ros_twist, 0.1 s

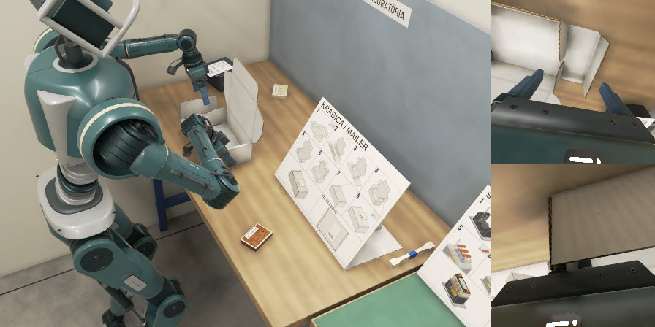R 451 32 24, 58 -6 -81, 12 99 1, 15. L 480 304 112, 13 -15 -98, 14 98 -13, 108. Base. Camera -174 -1137 1136, 38 66 -65, 87 -50 1

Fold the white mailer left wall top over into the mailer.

right_twist: {linear: {x: 0.000, y: 0.000, z: 0.000}, angular: {x: 0.00, y: 0.00, z: 0.00}}
right_gripper: {position: 0.015}
left_twist: {linear: {x: 0.021, y: -0.006, z: -0.093}, angular: {x: 0.03, y: 0.12, z: 0.00}}
left_gripper: {position: 0.108}
cmd_vel: {linear: {x: 0.000, y: 0.000}, angular: {z: 0.00}}
